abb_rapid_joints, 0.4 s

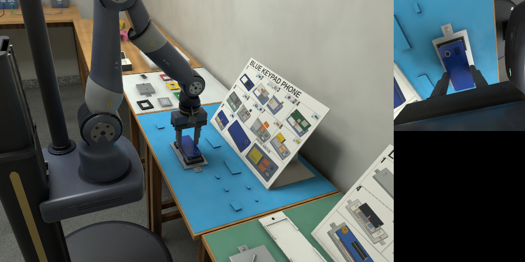R joints 0 16 121 1 42 89, 338 2 849, 0 1 -100, -100 -1 0, 52. Torso joints 426. Base. Camera -4 -788 1460, 36 76 -55, 92 -39 7
MoveAbsJ [0.1,15.9,121.3,0.8,42.4,88.8], vmax, fine, tool0;
g_MoveTo 51.8;
Set_torso [425.9];
Set_base [0.0,0.0,0.0];

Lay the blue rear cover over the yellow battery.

MoveAbsJ [0.2,16.9,121.2,0.2,42.0,89.5], vmax, fine, tool0;
g_MoveTo 50.7;
Set_base [0.1,-0.2,0.0];
